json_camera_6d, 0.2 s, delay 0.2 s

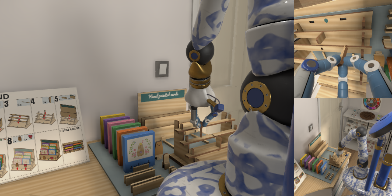R 177 84 688, 14 84 53, -98 4 18, 3, tips 0 -12 146, 6 4 145, -8 4 144. Base. Camera 382, -1 -98 -19
{"arm": {"position": [0.177, 0.084, 0.688], "rotation": [-0.131, 0.545, -0.828, -0.982, 0.043, 0.184], "gripper": 0.003, "thumb": [0.000, -0.012, 0.146], "index": [0.006, 0.004, 0.145], "middle": [-0.008, 0.004, 0.144]}, "base": [0.000, 0.000, 0.000]}

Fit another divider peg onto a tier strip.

{"arm": {"position": [0.209, 0.074, 0.716], "rotation": [0.144, 0.541, -0.829, -0.989, 0.112, -0.099], "gripper": 0.000, "thumb": [0.000, 0.002, 0.138], "index": [0.004, -0.006, 0.141], "middle": [-0.005, -0.005, 0.141]}, "base": [0.000, 0.000, 0.000]}
